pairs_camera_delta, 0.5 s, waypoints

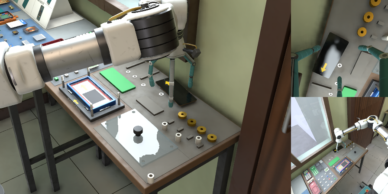R 85 -21 1302, 1 80 60, -90 27 -35, 133, tips 0 -73 200, 63 36 199, -63 37 199. Base. Camera 782, 1 -81 -59

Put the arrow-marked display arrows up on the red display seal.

position x=+4 y=+14 z=+12 rotation rx=-0.3 ry=-1.9 rz=-1.7 grip=+1 thumb thumb_x=+0 thumb_y=+0 thumb_z=-1 index index_x=+0 index_y=+0 index_z=+0 middle middle_x=+0 middle_y=+0 middle_z=+0 | base forward=+0 left=+0 turn_left=+0.0
